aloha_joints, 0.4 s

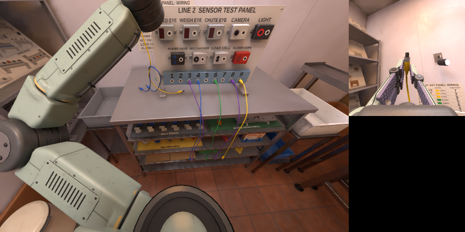R joints -79 103 46 114 -9 -67 -61, 705 233 1443, 72 44 54, 56 -82 -8, 13. Torso joints 583. Base. Head 10 45. Camera 236 14 1315, 70 12 -71, 17 -99 0
[-1.379, 1.796, 0.805, 1.990, -0.159, -1.173, -1.057, 0.11, 0.583, 0.000, 0.000, 0.000, 0.173, 0.785]

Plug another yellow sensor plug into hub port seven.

[-1.308, 1.768, 0.778, 1.842, 0.053, -0.983, -1.139, 0.00, 0.584, 0.000, 0.000, 0.000, 0.172, 0.784]
